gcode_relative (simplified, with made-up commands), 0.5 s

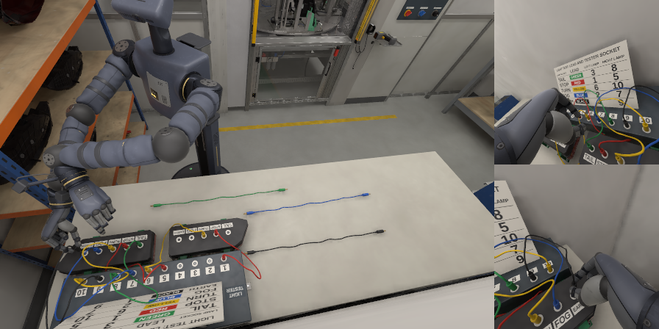R 700 175 135, 5 60 -80, 100 -9 0, 1, tips 13 37 124, 15 60 126, 6 45 64, -10 43 56, -22 42 52. L 609 274 261, 20 28 -94, -8 -95 -30, 5, tips 16 -32 124, 15 -62 126, 6 -44 74, -10 -40 66, -22 -39 60. Base. Camera 582 732 908, -52 -31 -79, -57 82 6

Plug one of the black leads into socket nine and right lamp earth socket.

T1 G91 G1 X0.9 Y2.2 Z-11.9
T2 G91 G1 X-5.2 Y-0.5 Z1.6 A0.9 B1.3 C-0.9 S5.3
